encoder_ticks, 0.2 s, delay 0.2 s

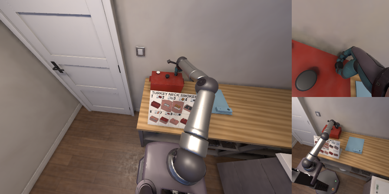R joints 16 72 42 41 -61 44 35, 832 -33 149, 0 1 -100, 97 -23 0, 21, tips 13 28 124, 24 61 126, 9 66 126, -10 43 56, -22 41 51. Torso joints 794. Base. Camera 19 163 791, 60 8 -80, 13 -99 0
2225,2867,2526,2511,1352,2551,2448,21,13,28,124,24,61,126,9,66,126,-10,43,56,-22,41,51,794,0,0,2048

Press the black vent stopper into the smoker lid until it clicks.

2225,2865,2525,2515,1351,2550,2450,3,21,71,103,21,42,118,5,41,113,-11,43,56,-22,41,51,794,0,0,2048
